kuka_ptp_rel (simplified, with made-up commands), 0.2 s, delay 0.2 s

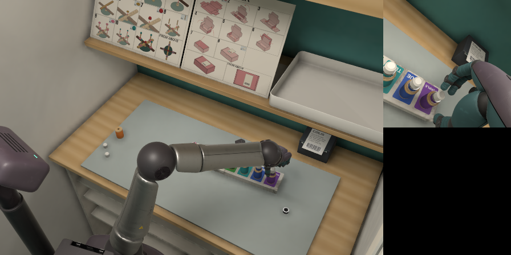R joints 39 26 -12 85 38 44 -58, 500 -360 131, 0 0 -100, 98 -21 0, 39, tips 14 20 124, 24 74 125, 7 74 125, -10 40 66, -22 39 59. Torso joints 589. Base. Camera -416 -421 1277, 65 24 -72, 31 -95 -4

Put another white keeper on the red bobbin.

PTP_REL {A1 -4.87, A2 -4.67, A3 0.27, A4 6.24, A5 -3.14, A6 -3.83, A7 5.17}
GRIP(40.9)
